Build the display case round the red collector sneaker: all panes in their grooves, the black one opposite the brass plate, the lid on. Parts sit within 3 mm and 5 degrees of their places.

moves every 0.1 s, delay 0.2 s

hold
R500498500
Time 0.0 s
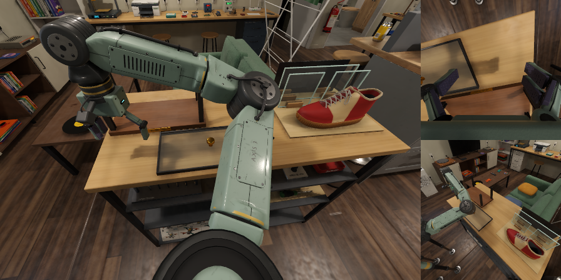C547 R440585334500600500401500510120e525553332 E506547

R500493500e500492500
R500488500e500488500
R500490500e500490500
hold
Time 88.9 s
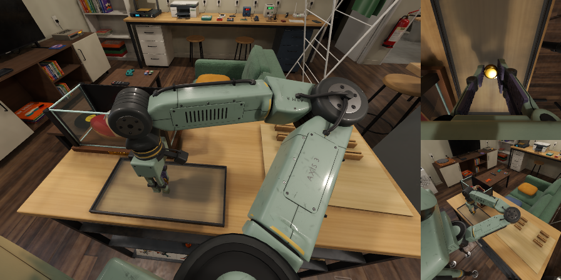C547 R468606310500600500489500401026e558548316 E521547

R499456500e497480493
R498451501e495481494
R498452502e493482495
R497451502e492481495
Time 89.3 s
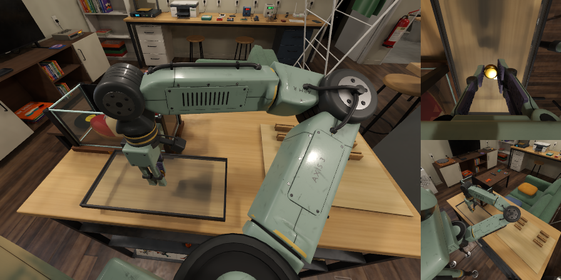C547 R468593310500600500489500401026e557543314 E521547

R497452501e491480495
R497453501e490480495
R497457502e490482495
R497467502e491486496
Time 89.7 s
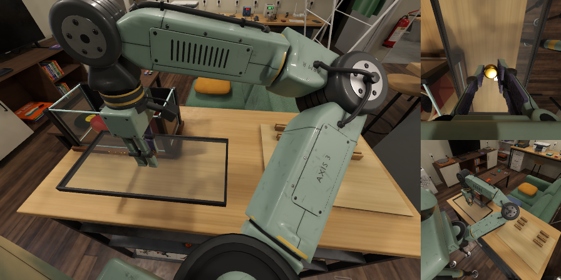C547 R467572310500600500490500401026e554535312 E521547

R498478501e494491497
R499488501e497495498
hold
hold
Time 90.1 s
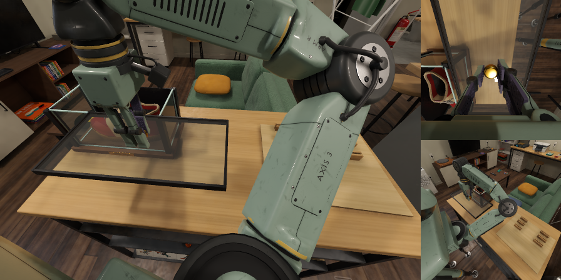C547 R466558311500600500490500401026e550529310 E521547

hold
hold
R494499509
R486499519
R477499531
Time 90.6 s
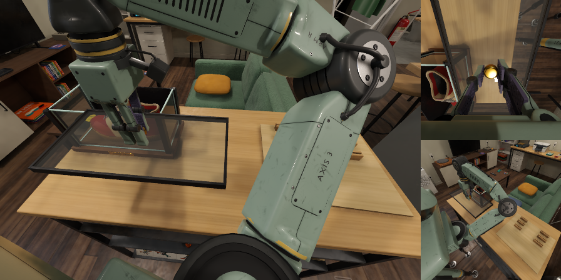C547 R466557311500600500490500401026e550528310 E521547

R471499538e471497513
R468499542e467497513
R468499543e466499513
R468499543e464502513
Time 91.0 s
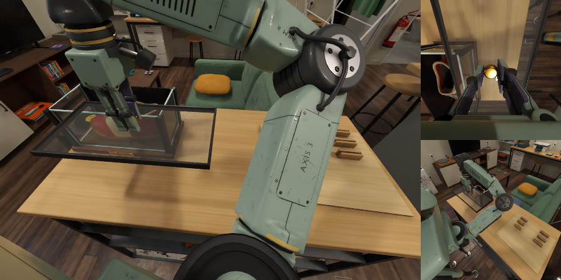C547 R457557323501600499490499401026e540528315 E521547

R467499543e462503512
R467499543e460503511
R468499544e458504509
R469499543e455506507
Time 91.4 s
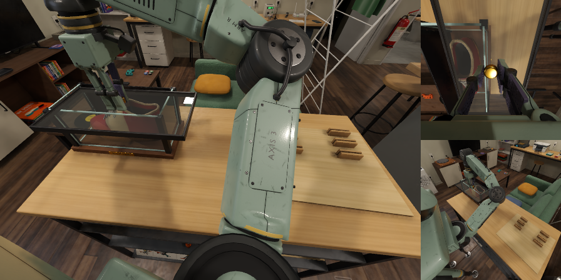C547 R445557339501600499490499401026e524528320 E521547

R470501540e455507504
R478505528e469506503
R487509516e485506503
R495507507e497504501
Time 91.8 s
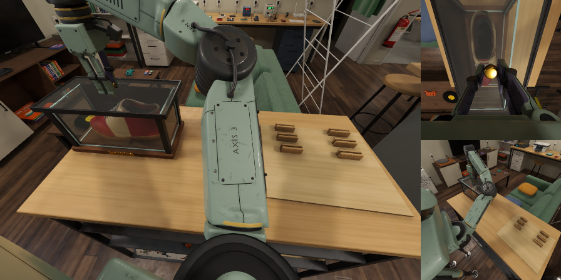C547 R430557360501600499490499401026e505531324 E521547

R499503501
hold
hold
R500499500
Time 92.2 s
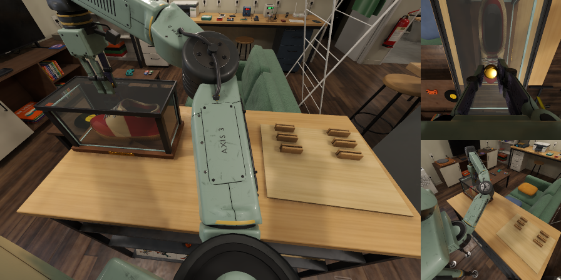C547 R427561364500600500489500401026e501533325 E521547

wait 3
R500500500
R500502500
R500504500
R500505500
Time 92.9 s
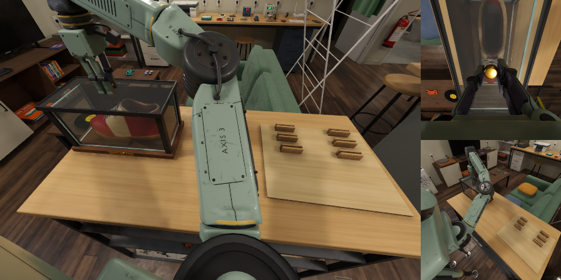C547 R427561364500600500489500401026e501533325 E521547

R500505500
R500504500
R500504500
R500503500
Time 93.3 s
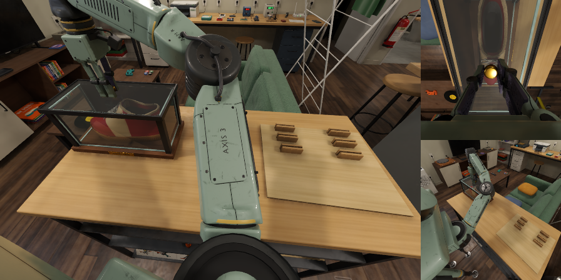C547 R427564364500600500489500401026e502534326 E521547

hold
R500499500
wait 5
R500500500500500500520
hold
hold
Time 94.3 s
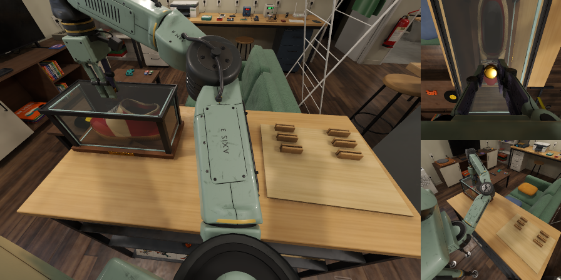C547 R427564364500600500489500401026e502535326 E521547

hold
hold
hold
hold
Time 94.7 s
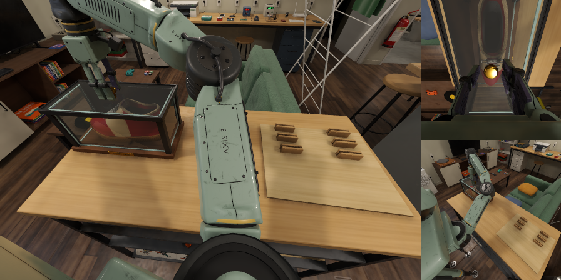C547 R427564364500600500489500401046e502535326 E521547

hold
R500488499
R501474499500500500509
R503462495
R507459489500500500519e494480487
R515466479e511480489
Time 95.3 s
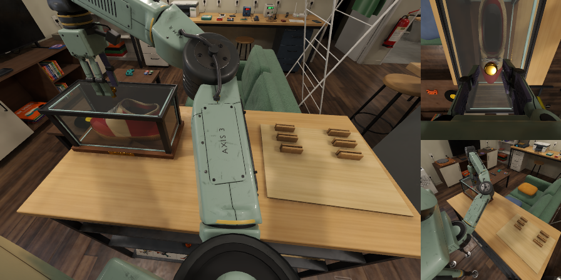C547 R427561364500600500489500401046e500533325 E521547

R521477470500500500514
R521489472
R516495478
R508499488
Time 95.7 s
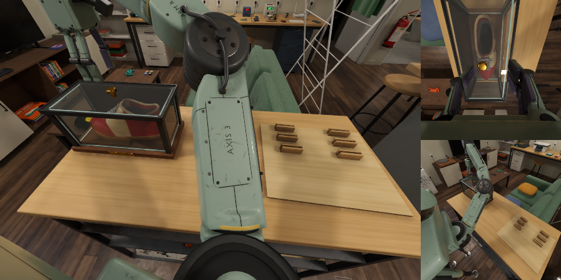C547 R433545356500600500489500401070e505525321 E521547

R503500496499500500500
R500501500
hold
hold
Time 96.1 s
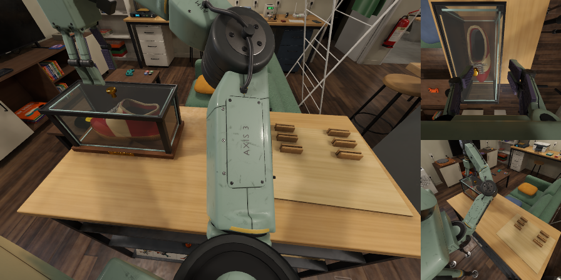C547 R437543350500600501489501401070e511524320 E521547

hold
hold
hold
hold
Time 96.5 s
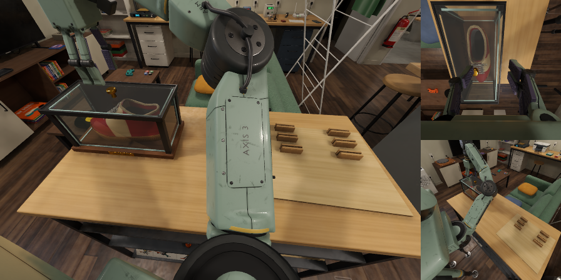C547 R437543350500600500489500401070e511525320 E521547

hold
hold
hold
hold
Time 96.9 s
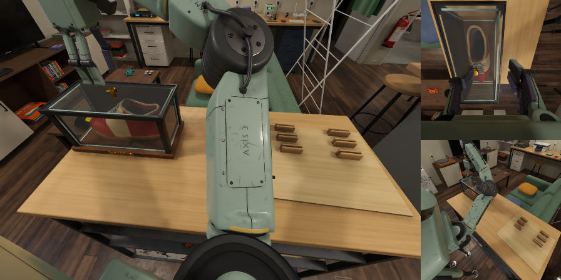C547 R437543350500600500489500401070e511525320 E521547

done
